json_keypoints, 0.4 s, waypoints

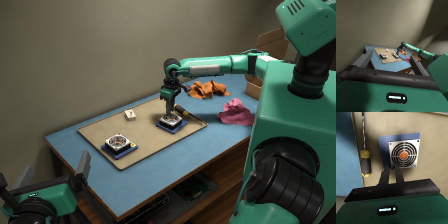R 518 -478 62, -1 0 -100, 21 98 0, 18. L 499 350 415, 35 -93 -7, -88 -35 33, 110. Base. Camera 163 742 853, 24 -81 -53, -95 -32 5
{"right": {"points": [519.7, -478.0, 181.6, 514.2, -496.2, 61.6, 522.1, -459.5, 61.6]}, "left": {"points": [456.9, 461.8, 423.4, 442.0, 326.8, 436.5, 555.8, 372.6, 393.4]}, "base": [0.0, 0.0, 0.000]}

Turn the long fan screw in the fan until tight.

{"right": {"points": [519.7, -478.4, 181.4, 519.3, -496.3, 61.2, 516.5, -458.8, 61.5]}, "left": {"points": [457.0, 462.0, 423.2, 442.1, 327.0, 436.3, 555.9, 372.8, 393.4]}, "base": [-0.1, -0.2, 0.000]}
